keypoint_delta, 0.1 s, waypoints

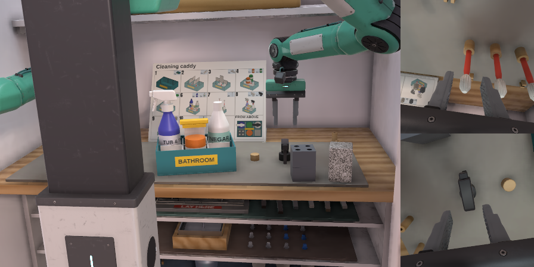R 233 355 1333, 0 100 0, -99 0 16, 44. L -330 342 1430, 9 90 42, -98 0 21, 40. Base. Camera 1287, -1 28 96, 100 5 0

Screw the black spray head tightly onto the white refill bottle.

R499538500499499500499499501 L500500500 B500500500
